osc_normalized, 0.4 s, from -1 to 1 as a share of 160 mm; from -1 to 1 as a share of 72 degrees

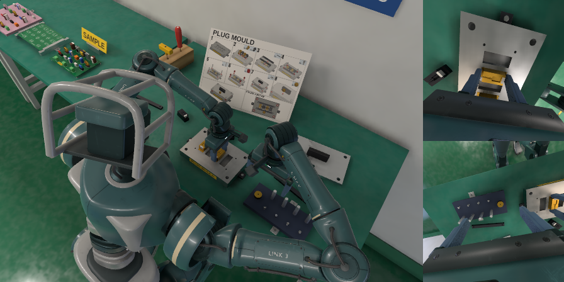R 311 -251 184, 0 0 -100, 0 100 0, 110. L 377 -25 48, 0 -2 -100, -100 0 0, 52. Base. Camera -147 -395 944, 48 38 -79, 63 -77 2

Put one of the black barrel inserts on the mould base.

[0.000, 0.000, 0.000, 0.000, 0.000, 0.000, -1.00, 0.005, 0.013, 0.143, 0.000, 0.000, 0.007, -0.05, 0.000, 0.000, 0.000]
